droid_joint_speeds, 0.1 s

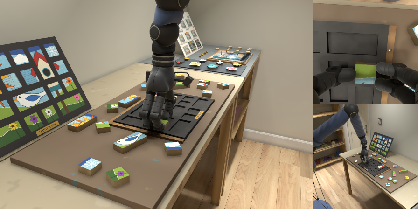R joints -19 128 -16 121 -39 14 69, 516 -616 835, 1 2 -100, 50 86 3, 32, tips 0 -28 158, 15 27 160, -15 27 160. Torso joints 591. Base. Camera 594 104 1190, -8 -92 -38, -100 8 3

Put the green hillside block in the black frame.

[0.03, 0.01, -0.01, 0.01, -0.01, 0.02, 0.01, 0.77, 0.000, -0.017, 0.002, 0.000, 0.020, 0.000, 0.000, 0.020, 0.000, 0.000, 0.000, 0.000, 0.00]
